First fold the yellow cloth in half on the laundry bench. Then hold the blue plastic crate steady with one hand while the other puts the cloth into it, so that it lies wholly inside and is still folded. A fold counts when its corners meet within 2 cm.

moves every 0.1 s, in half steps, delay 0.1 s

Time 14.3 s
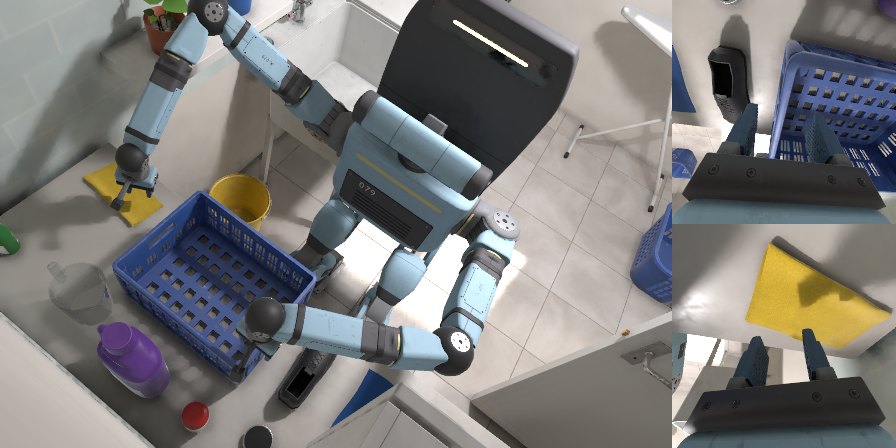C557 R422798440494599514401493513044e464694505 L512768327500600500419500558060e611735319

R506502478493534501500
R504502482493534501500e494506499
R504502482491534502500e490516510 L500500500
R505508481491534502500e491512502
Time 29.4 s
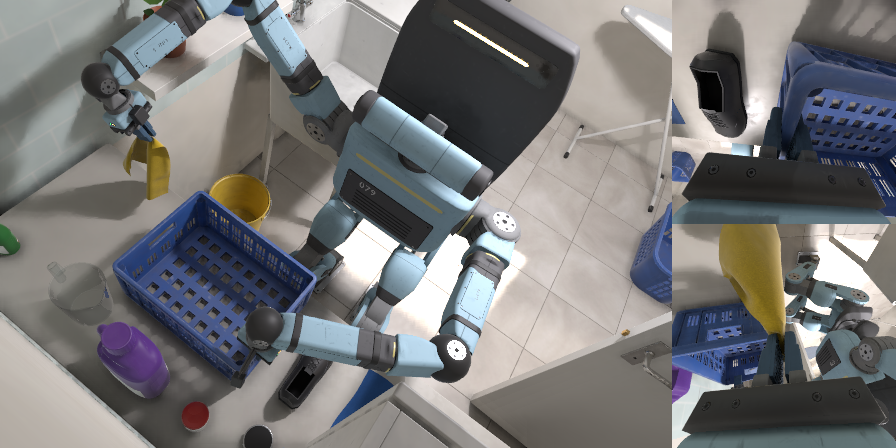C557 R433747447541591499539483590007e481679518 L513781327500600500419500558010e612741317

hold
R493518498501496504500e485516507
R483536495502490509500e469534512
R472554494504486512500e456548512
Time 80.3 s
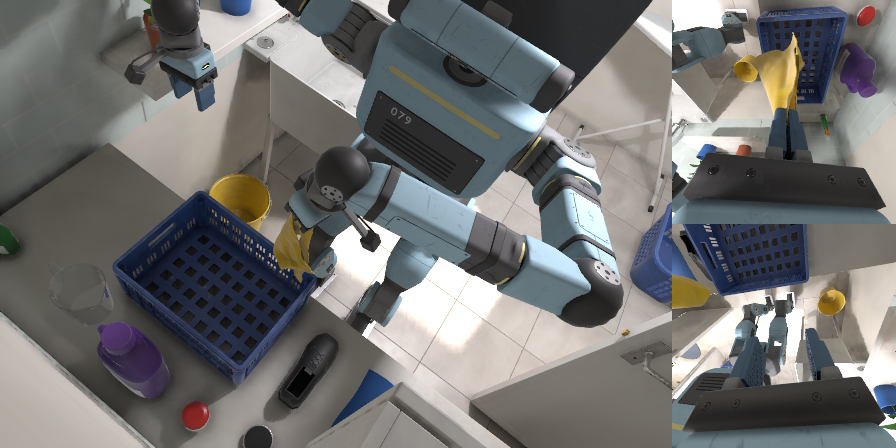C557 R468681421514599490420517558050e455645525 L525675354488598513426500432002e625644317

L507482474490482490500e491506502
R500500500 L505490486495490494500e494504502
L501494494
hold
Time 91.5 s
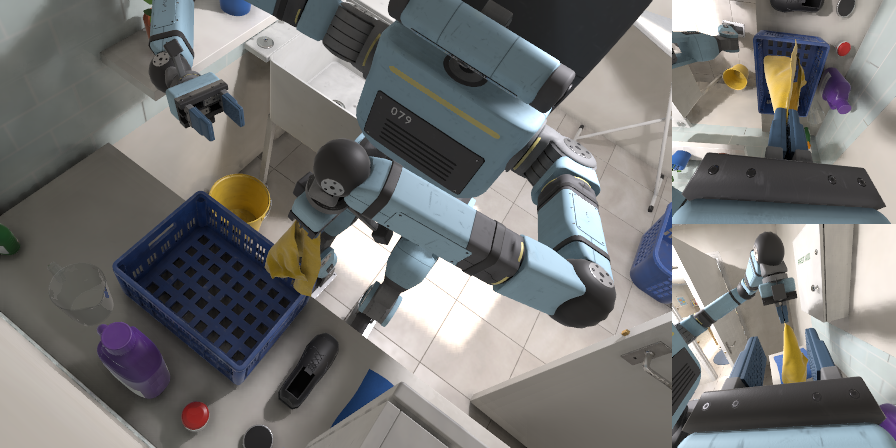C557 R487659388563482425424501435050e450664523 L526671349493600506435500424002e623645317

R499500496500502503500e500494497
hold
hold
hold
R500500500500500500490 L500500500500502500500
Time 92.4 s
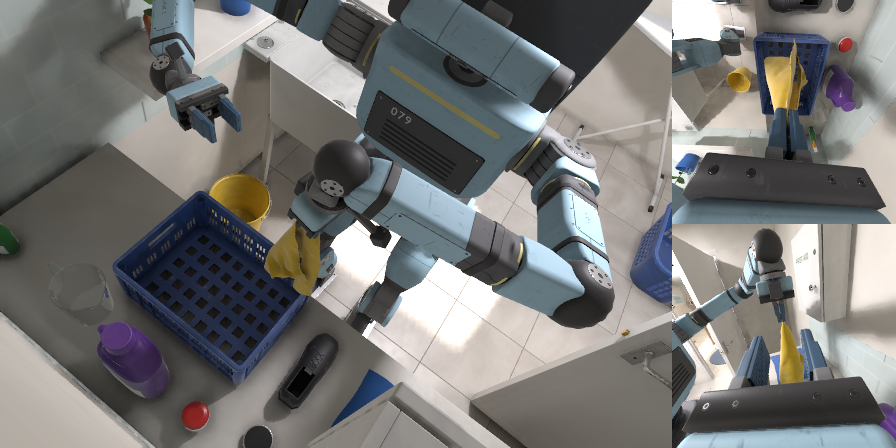C557 R487661387563482424423500436040e450663522 L526671349494600506429500430002e623646317

R502524496495496497500 L500500500500532500500
R502524496 L500500500500534500500
R502524496498498497500 L500500500499534498500
R503522498498498497500 L500500500497532500500
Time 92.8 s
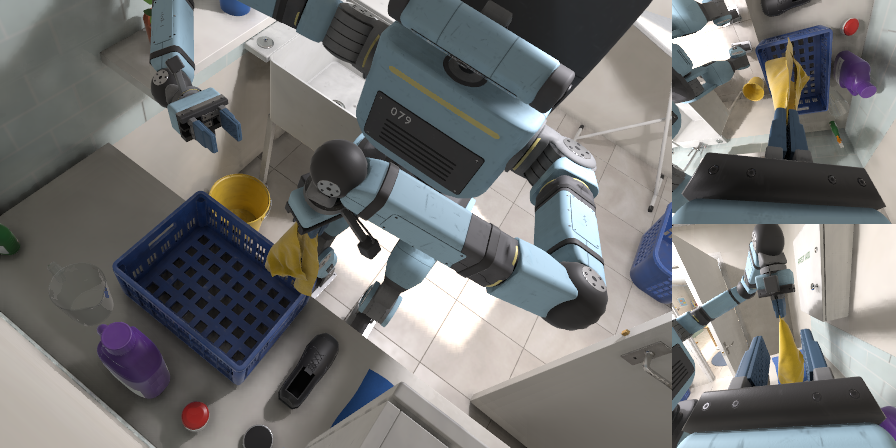C557 R488666386564478426424500435040e449665520 L526671349496600507413500450002e621647317

R502524496496498498500 L500500500498532501500
R503524495496498498500 L500500500500534500500
R503522495498498497500 L502500499500534500500
R502524496498498497500 L502500499499534498500
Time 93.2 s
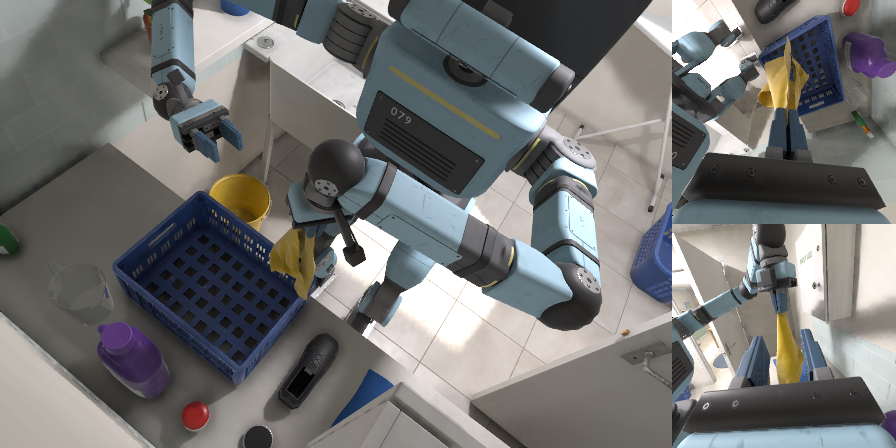C557 R488671385564475428425500433040e448667517 L526671349498600507403499474002e620649317

R502524496498498497500e496504485 L500500500499534498500
R503522498496498498500e496502482 L500500503500534500500
R503524498496498498500e496504485 L501500502500532500500e498498501
R502524496498498497500 L502500499497532500500e504484505
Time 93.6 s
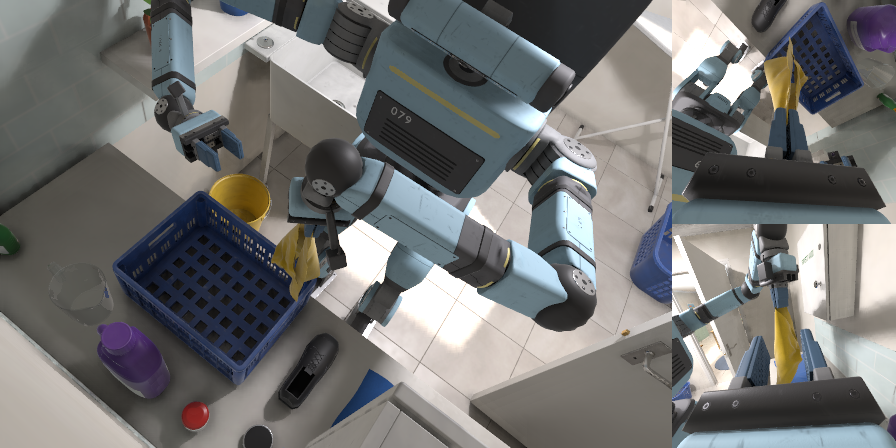C557 R489677385565472429426500432040e447669515 L526671349500600507400500500002e619650317

R502524496498498497500 L502500499497534500500e505476506
R503524498495498497500 L500500500500534500500
R502522496496498495500 L500500500500534500500
R501522494498498497500 L499500498500532500500
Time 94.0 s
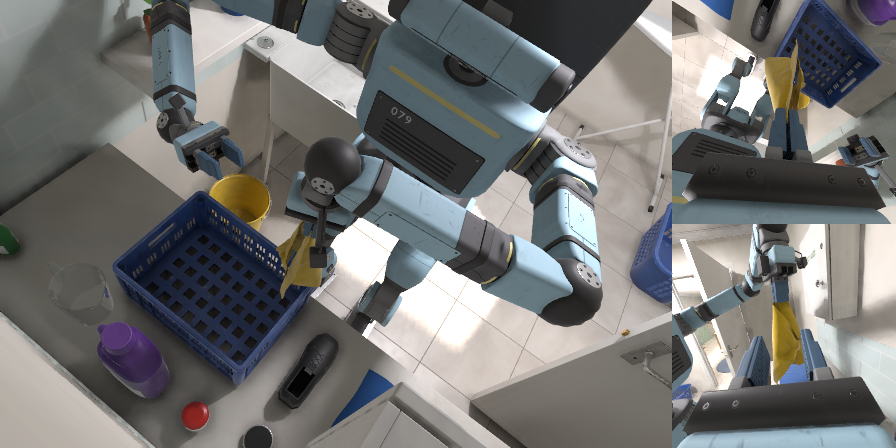C557 R489682384565468431427500431040e446671512 L527671349501600505403500526002e619647318

R502520496 L499500498500526500500
R503514498499498498500 L500500500499518498500
L501500502499510498500
hold
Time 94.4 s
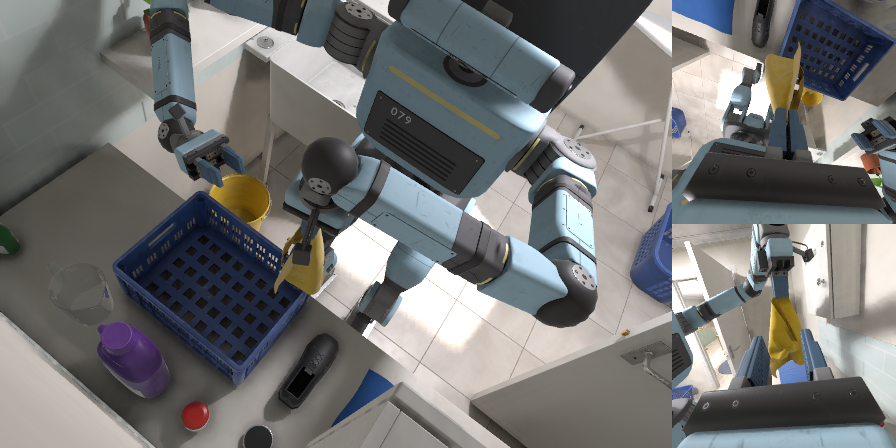C557 R490686383566466433429500430040e445672509 L526671349503600504410501543002e618648318

hold
hold
hold
hold
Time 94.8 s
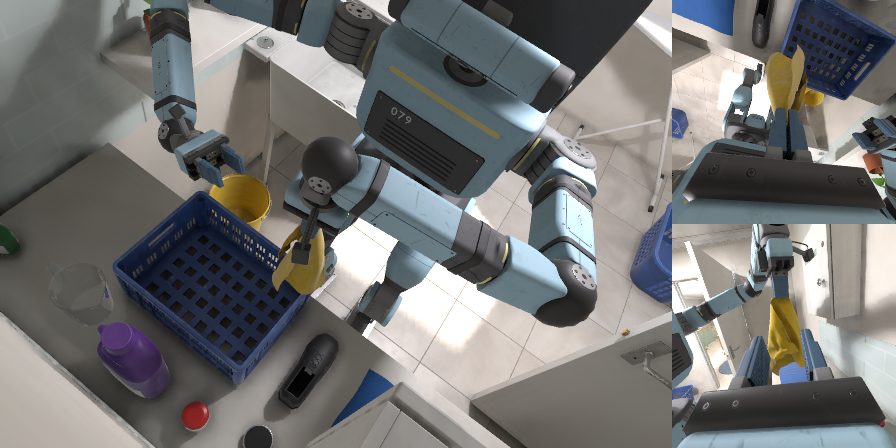C557 R490686383566466433429500430040e445672509 L526671349503600504410501543002e618648318

hold
hold
hold
hold
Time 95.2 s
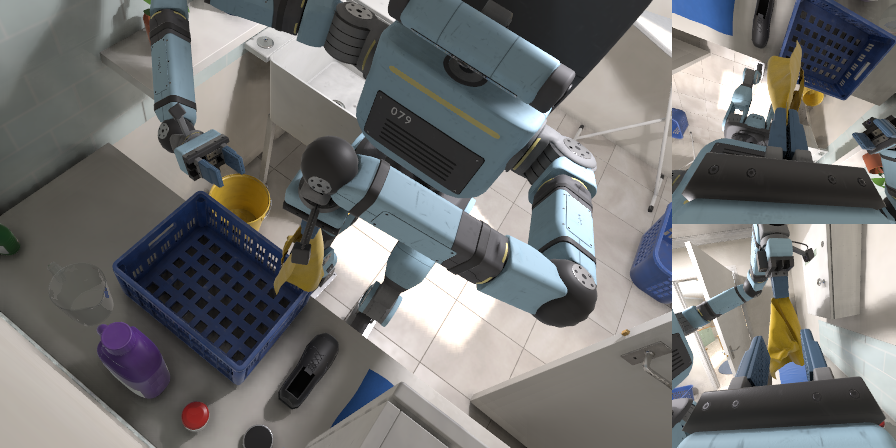C557 R490686383566466433428500430040e445672509 L526671349503600504410501543002e618648318

hold
hold
hold
hold
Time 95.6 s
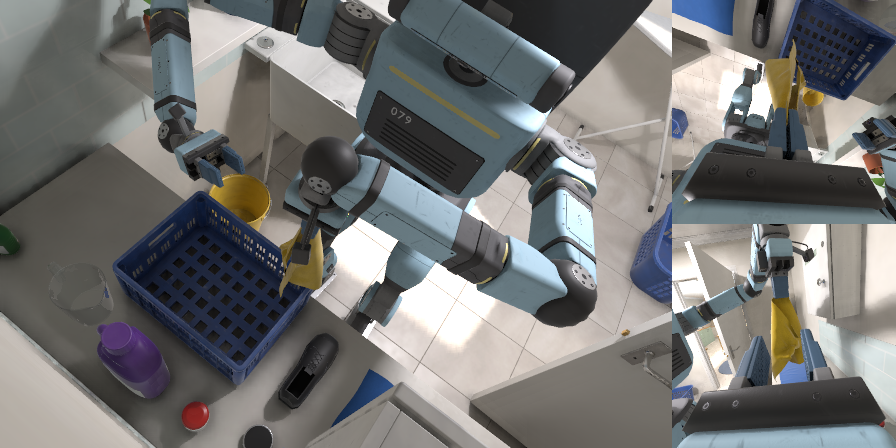C557 R490686383566466433428500430040e445672509 L526671349503600504410501543002e618648318

hold
hold
hold
hold
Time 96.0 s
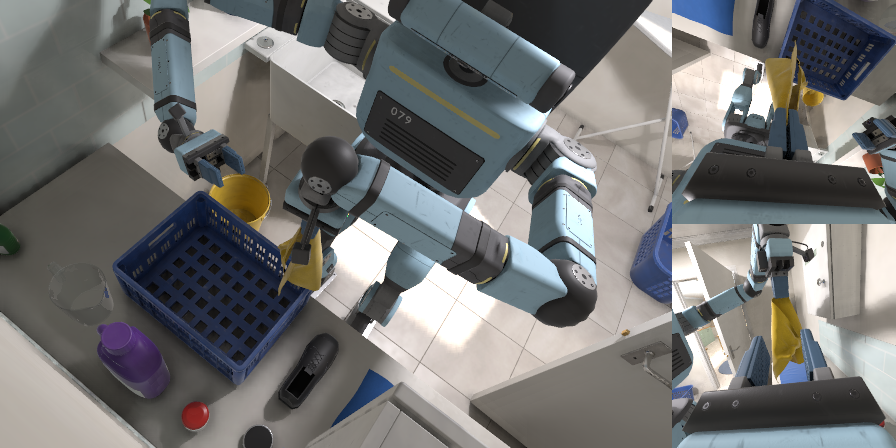C557 R490686383566466433428500430040e445672509 L526671349503600504410501543002e618648318

hold
hold
hold
hold
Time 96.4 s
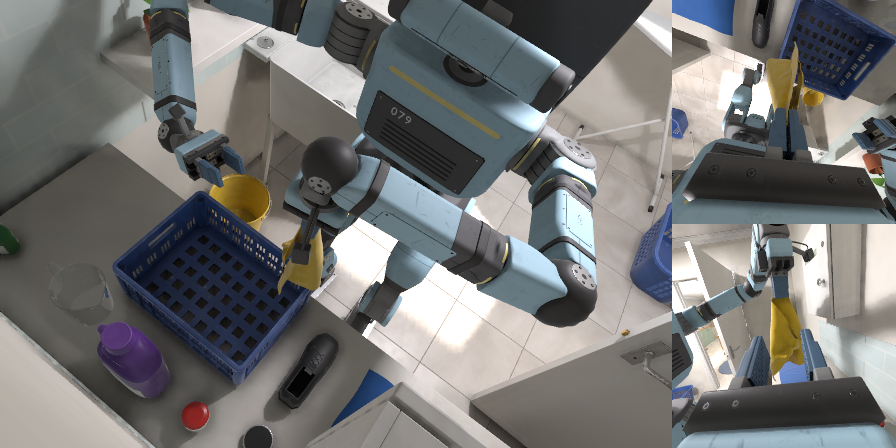C557 R490686383566466433428500430040e445672509 L526671349503600504410501543002e618648318

hold
hold
hold
hold
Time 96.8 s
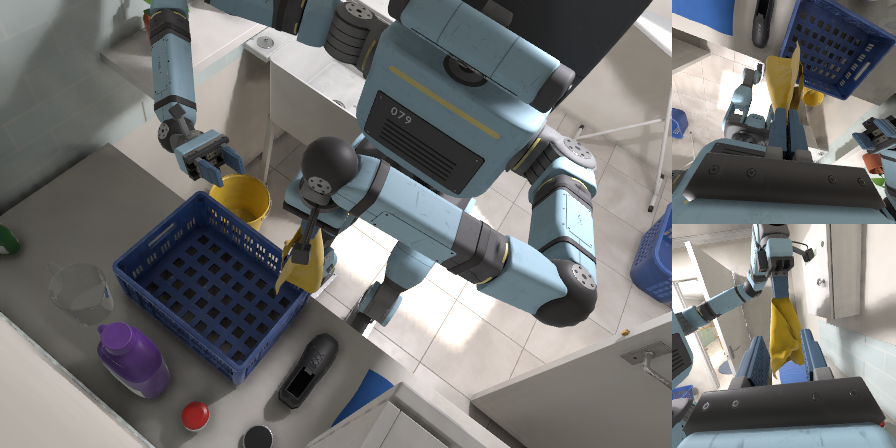C557 R490686383566466433428500430040e445672509 L526671349503600504410501543002e618648318

hold
hold
hold
hold
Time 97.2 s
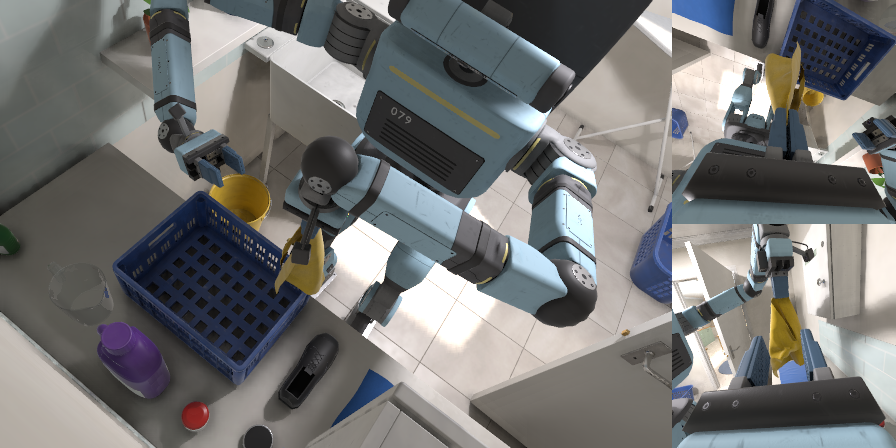C557 R490686383566466433428500430040e445672509 L526671349503600504410501543002e618648318

hold
hold
hold
hold
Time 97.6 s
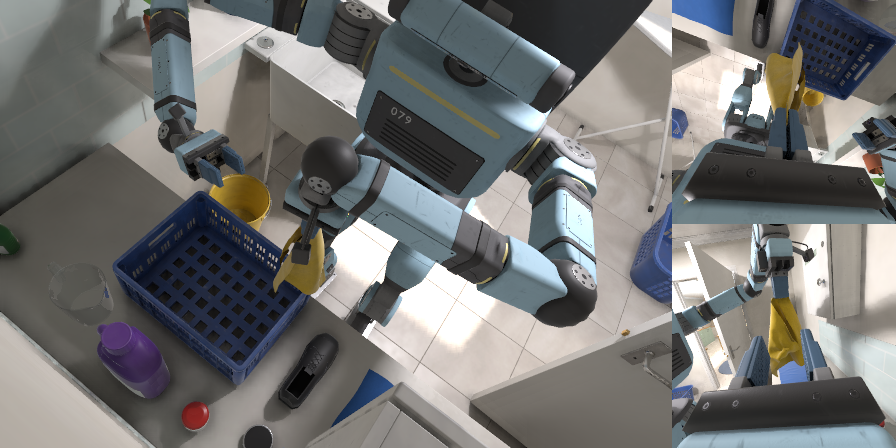C557 R490686383566466433428500430040e445672509 L526671349503600504410501543002e618648318

hold
hold
hold
hold
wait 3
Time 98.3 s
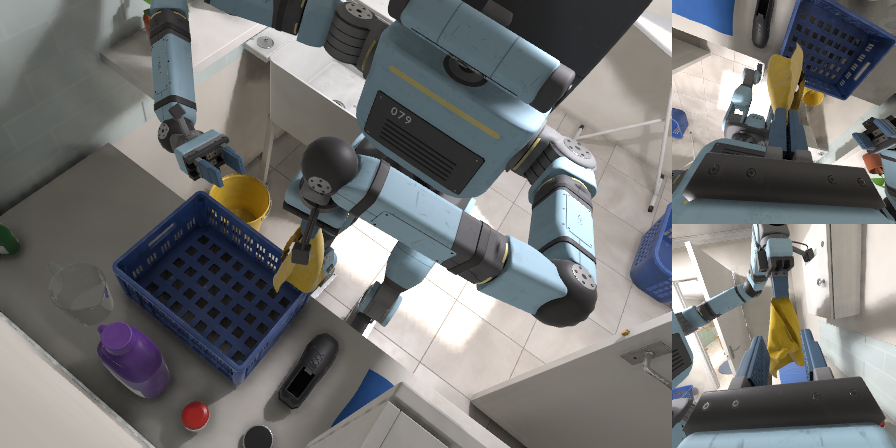C557 R490686383566466433428500430040e445672509 L526671349503600504410501543002e618648318

hold
hold
hold
hold
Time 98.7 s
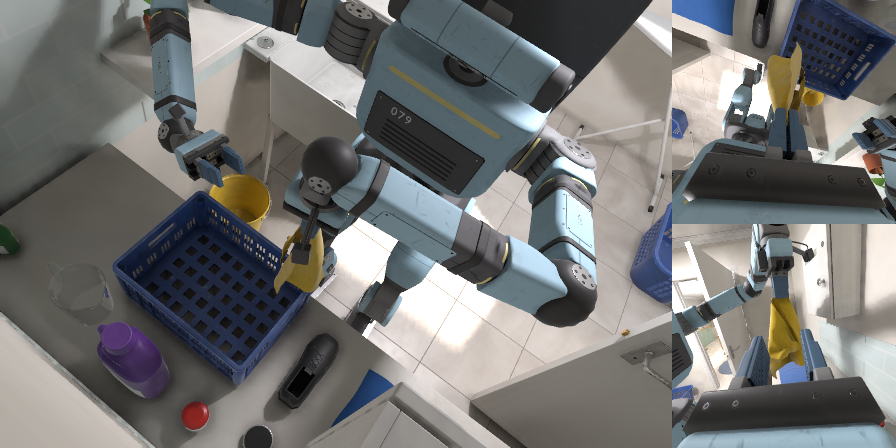C557 R490686383566466433428500430040e445672509 L526671349503600504410501543002e618648318

hold
hold
hold
hold
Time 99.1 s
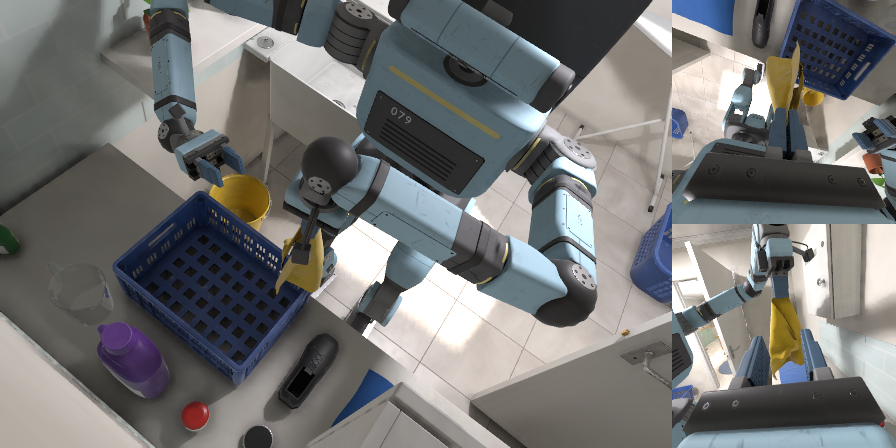C557 R490686383566466433428500430040e445672509 L526671349503600504410501543002e618648318

hold
hold
hold
hold
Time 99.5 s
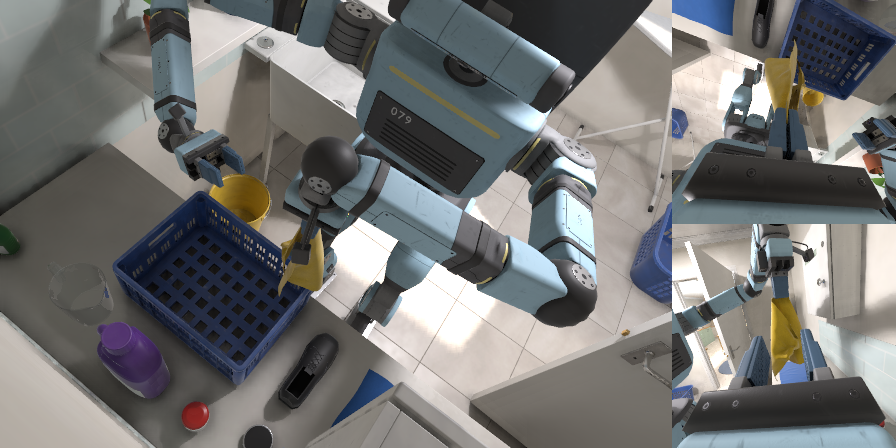C557 R490686383566466433428500430040e445672509 L526671349503600504410501543002e618648318

hold
hold
hold
hold
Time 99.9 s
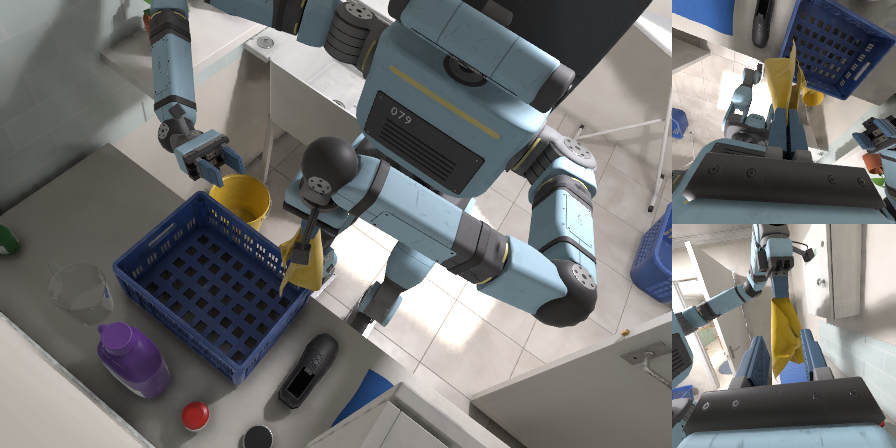C557 R490686383566466433428500430040e445672509 L526671349503600504410501543002e618648318

hold
hold
hold
hold
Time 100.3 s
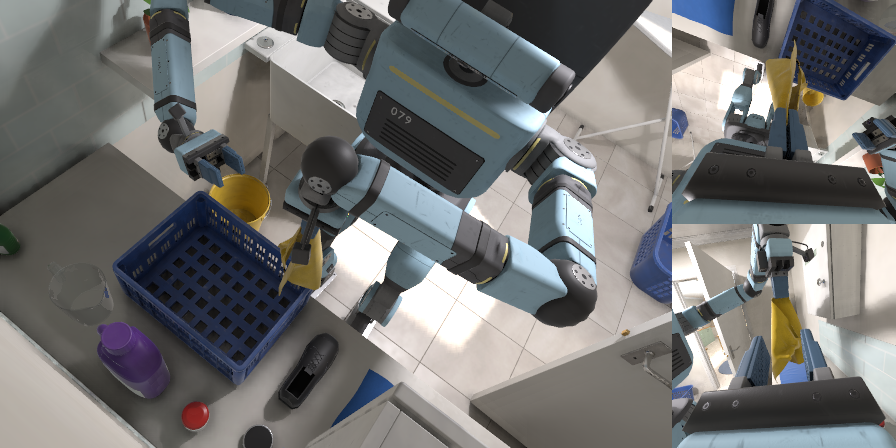C557 R490686383566466433428500430040e445672509 L526671349503600504410501543002e618648318

hold
hold
hold
hold
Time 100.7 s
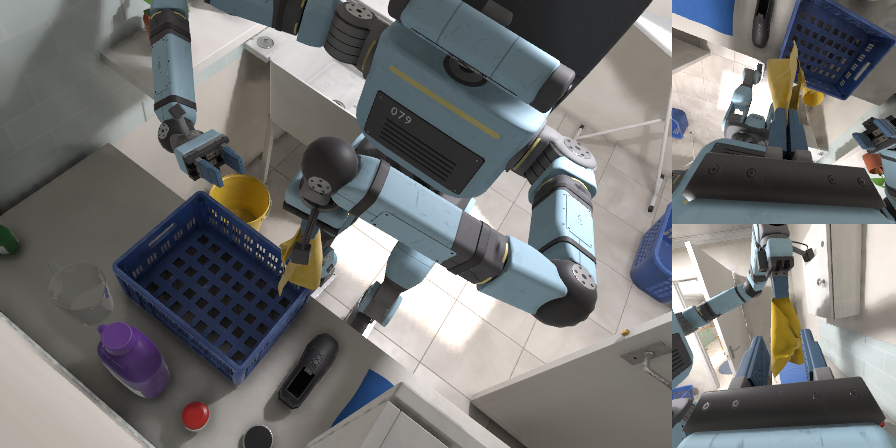C557 R490686383566466433428500430040e445672509 L526671349503600504410501543002e618648318

hold
hold
hold
hold
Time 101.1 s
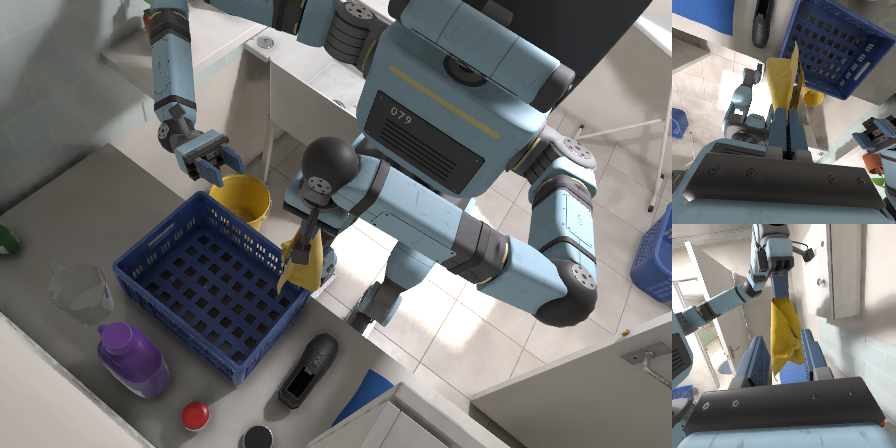C557 R490686383566466433428500430040e445672509 L526671349503600504410501543002e618648318

hold
hold
hold
hold
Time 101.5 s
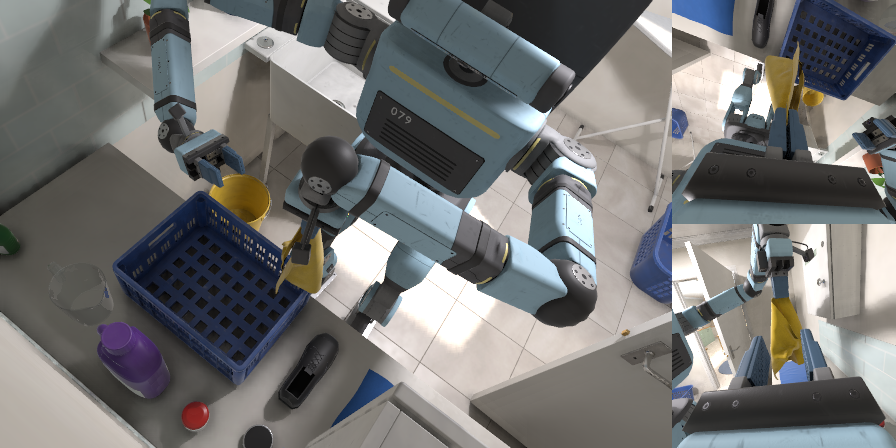C557 R490686383566466433428500430040e445672509 L526671349503600504410501543002e618648318

hold
hold
hold
hold
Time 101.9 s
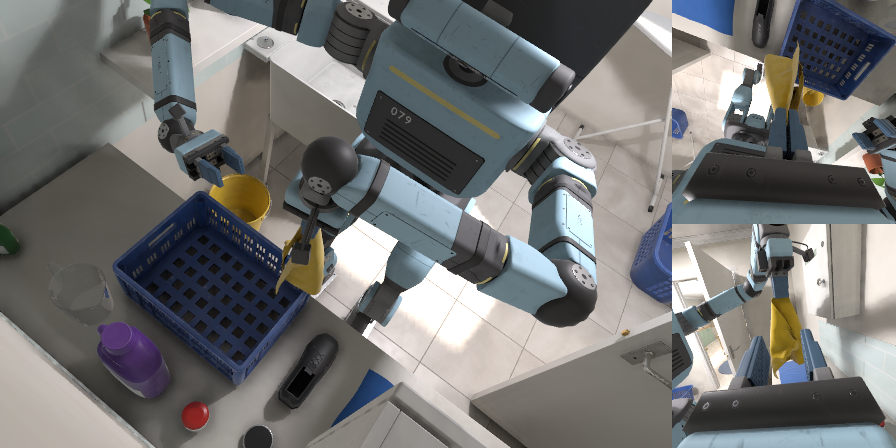C557 R490686383566466433428500430040e445672509 L526671349503600504410501543002e618648318

hold
hold
hold
hold
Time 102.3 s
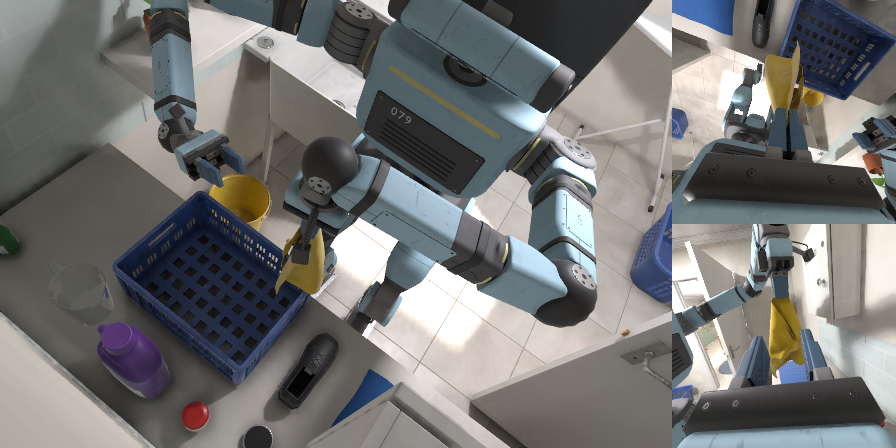C557 R490686383566466433428500430040e445672509 L526671349503600504410501543002e618648318

hold
hold
hold
hold
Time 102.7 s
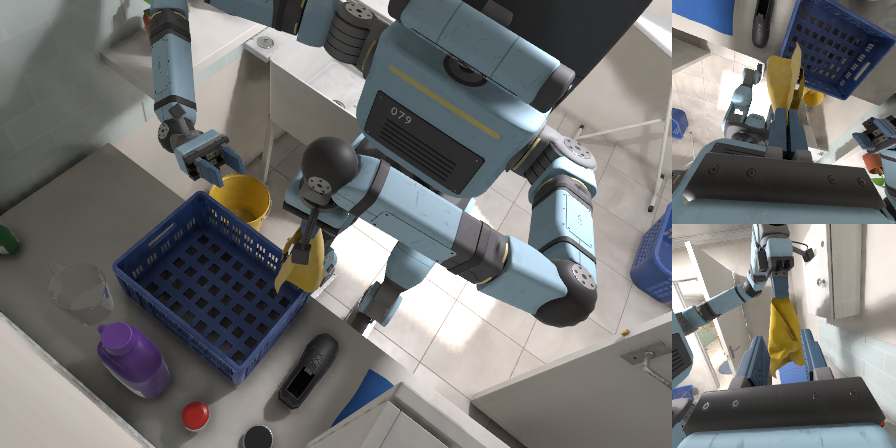C557 R490686383566466433428500430040e445672509 L526671349503600504410501543002e618648318

hold
hold
hold
hold
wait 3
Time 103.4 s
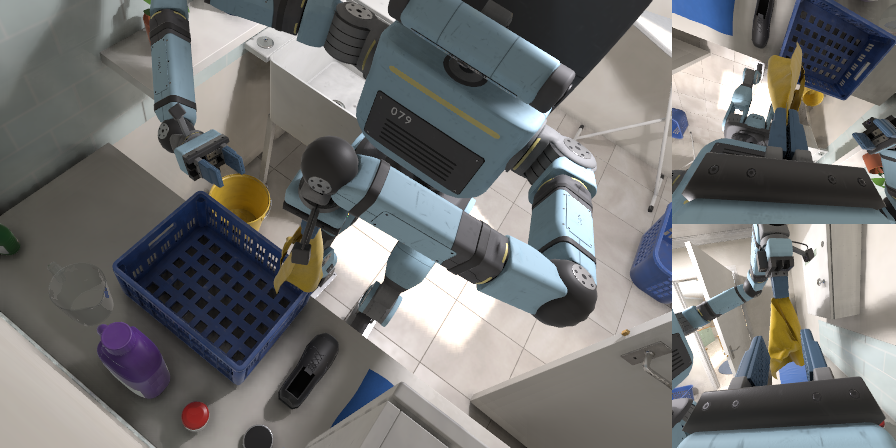C557 R490686383566466433428500430040e445672509 L526671349503600504410501543002e618648318

hold
hold
hold
hold
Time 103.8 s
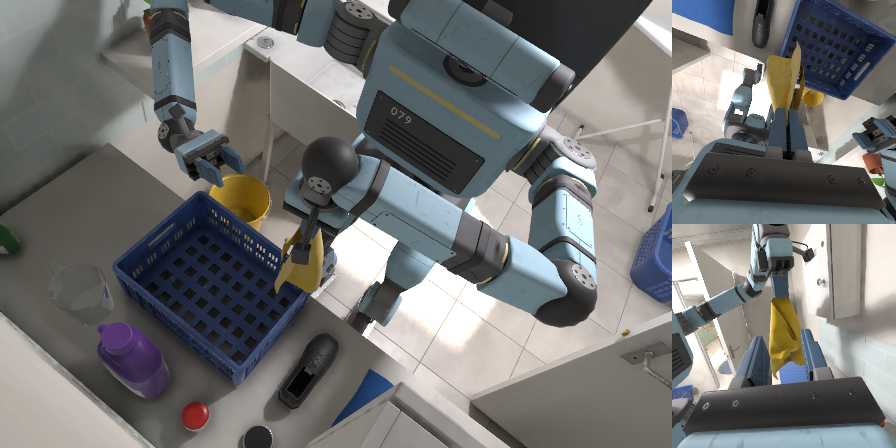C557 R490686383566466433428500430040e445672509 L526671349503600504410501543002e618648318

hold
hold
hold
hold
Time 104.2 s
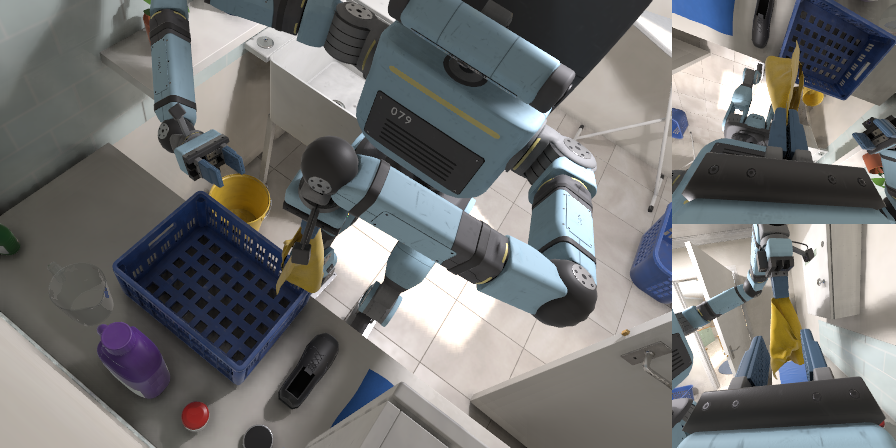C557 R490686383566466433428500430040e445672509 L526671349503600504410501543002e618648318

hold
hold
hold
hold
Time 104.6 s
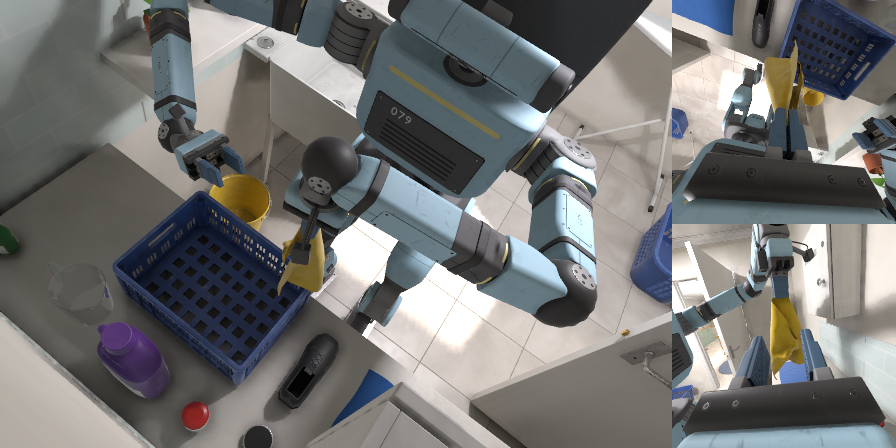C557 R490686383566466433428500430040e445672509 L526671349503600504410501543002e618648318

hold
hold
hold
hold
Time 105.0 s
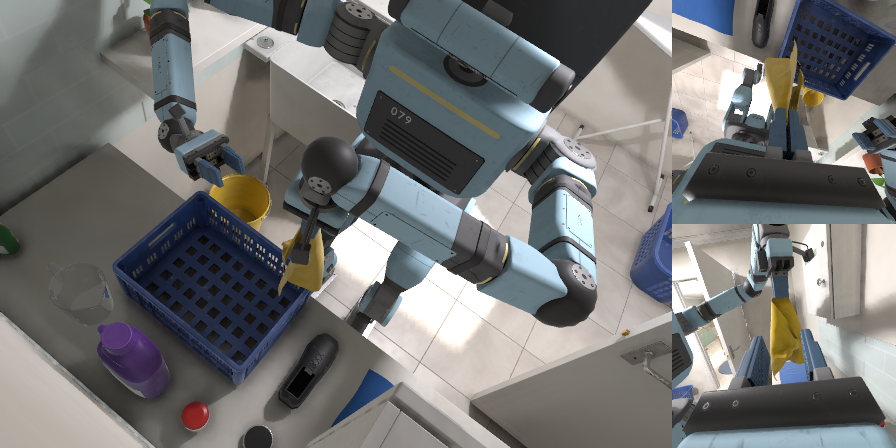C557 R490686383566466433428500430040e445672509 L526671349503600504410501543002e618648318

hold
hold
L501500502500508503500e504486502
L500500503500516503500e508480504
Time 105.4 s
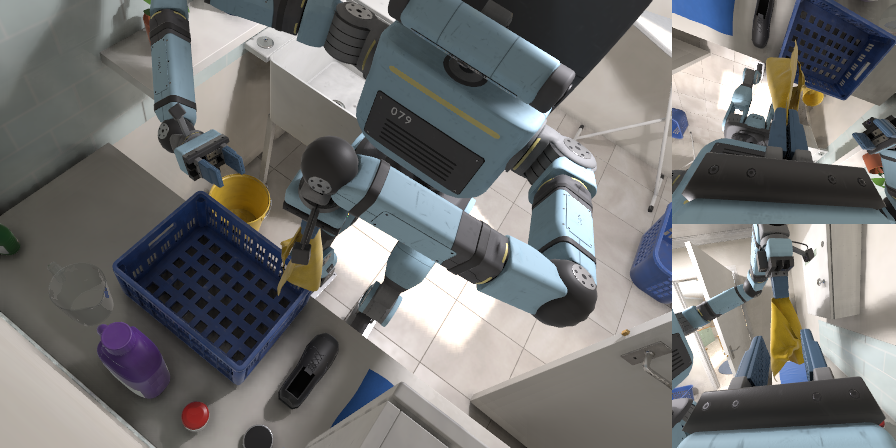C557 R490686383566466433428500430040e445672509 L526671349503600504410501543002e618648318

L501498504500524500500e505478506
L501498504500530500500
L501500504498532501500
L501502504498534501500
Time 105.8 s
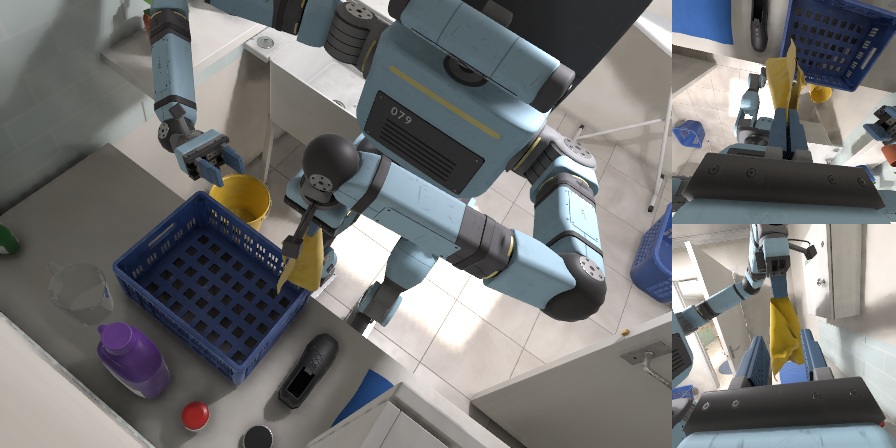C557 R490686383566466433428500430040e445672509 L527671350503600504419500558002e619645319

L501500504498534501500
L501500504498534501500
L501500507501534502500
L501500507501534502500
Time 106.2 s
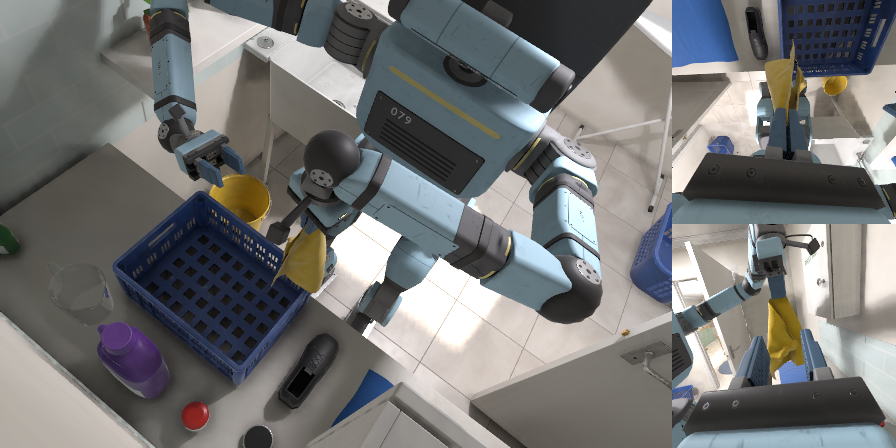C557 R490686383566466433428500430040e445672509 L527671351502600502437500578002e618646319

L501500504498534501500
L501500504498534501500
L501500504498534501500e498498501
L501500504498532501500
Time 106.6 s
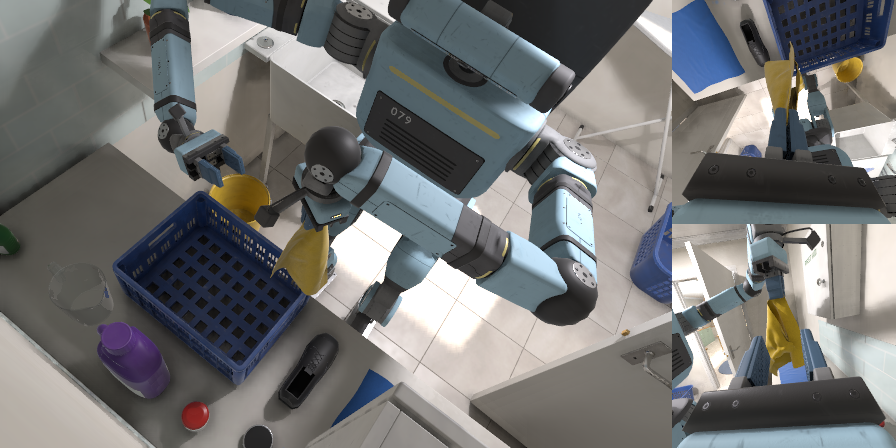C557 R490686383566466433428500430040e445672509 L527671352502600501460499591002e618648318

L501498504498532501500
L501500504500534500500
L499502506501534502500
L499502506500532503500
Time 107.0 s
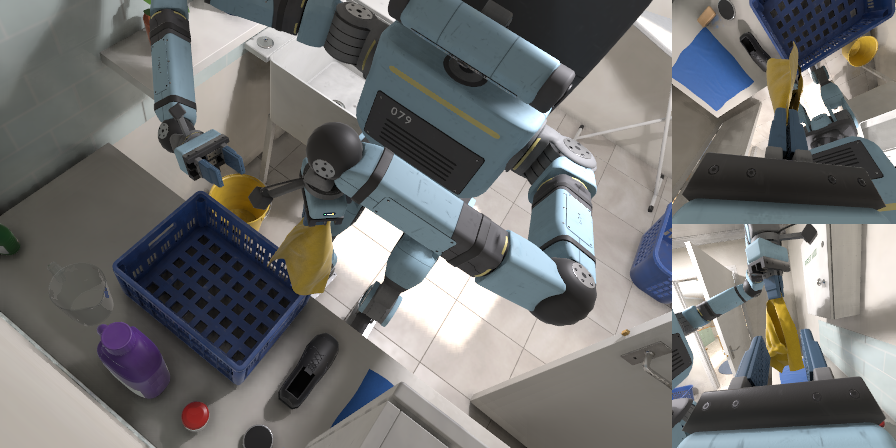C557 R490686383566466433428500430040e445672509 L527671353501600500484500599002e617648318

L501500504498526501500
L502498503500518500500
L501500502500510500500
L500500500
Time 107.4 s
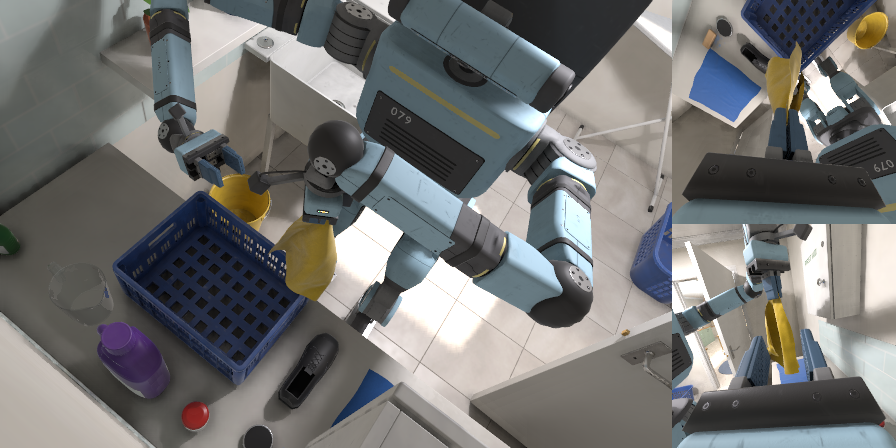C557 R490686383566466433428500430040e445672509 L527671354500600500505500600002e617650318

hold
hold
hold
hold
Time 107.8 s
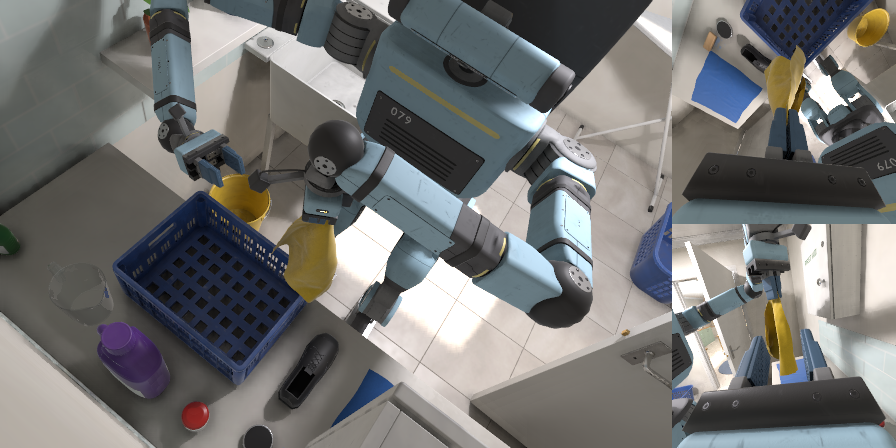C557 R490686383566466433428500430040e445672509 L527671354500600500506500600002e617650318

hold
hold
hold
hold
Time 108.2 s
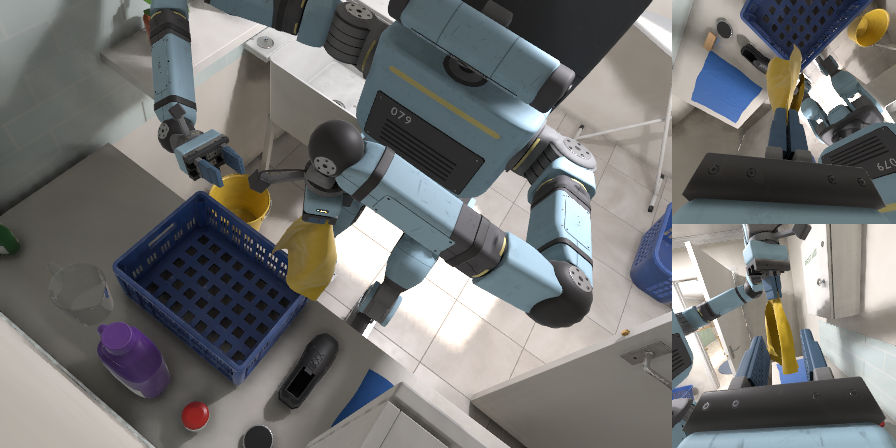C557 R490686383566466433428500430040e445672509 L527671354500600500506500600002e617650318

hold
hold
hold
hold
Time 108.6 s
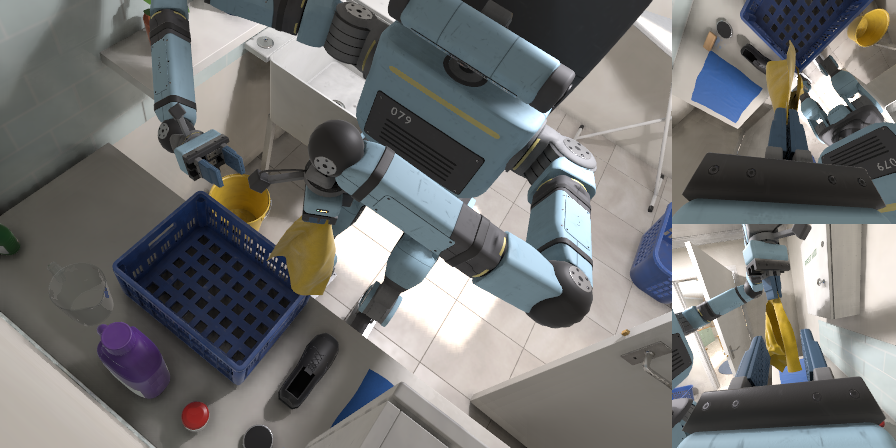C557 R490686383566466433428500430040e445672509 L527671354500600500506500600002e617650318

hold
hold
hold
hold
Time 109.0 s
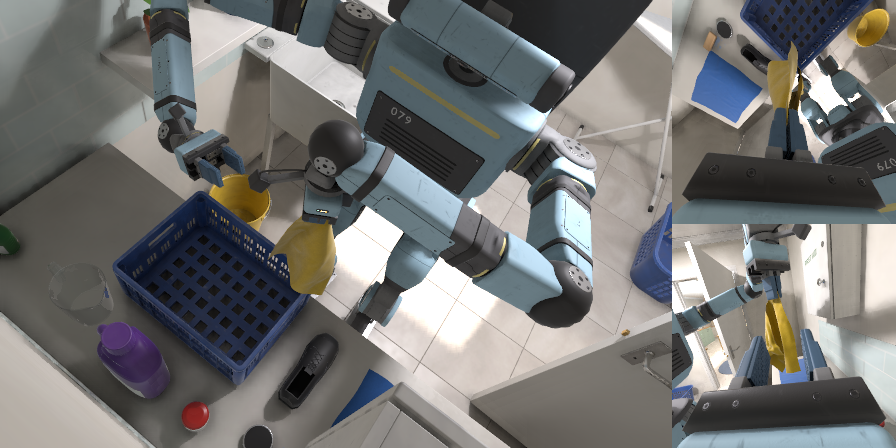C557 R490686383566466433428500430040e445672509 L527671354500600500506500600002e617650318

hold
hold
hold
hold
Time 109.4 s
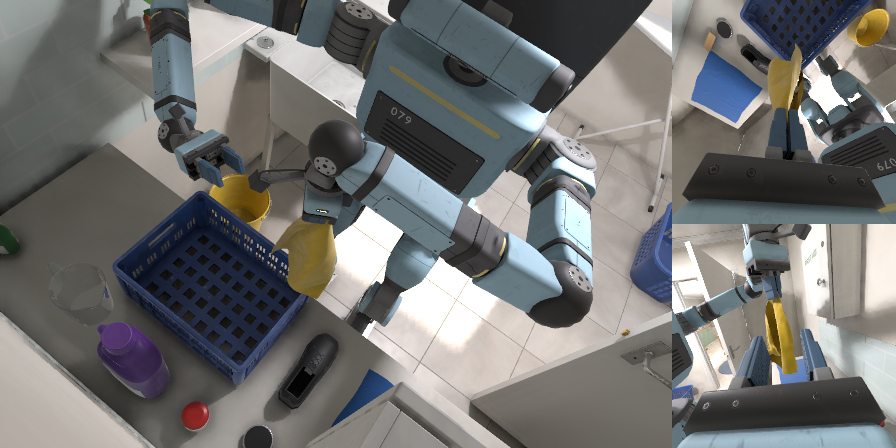C557 R490686383566466433428500430040e445672509 L527671354500600500506500600002e617650318

hold
hold
hold
hold
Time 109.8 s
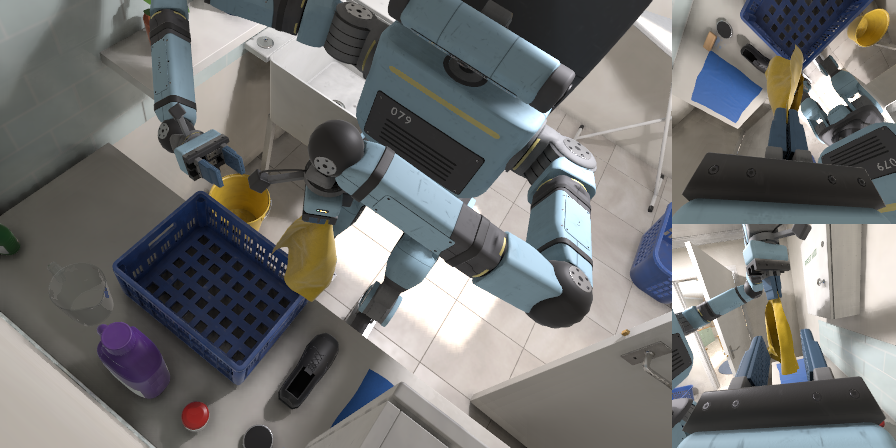C557 R490686383566466433428500430040e445672509 L527671354500600500506500600002e617650318

hold
hold
hold
hold
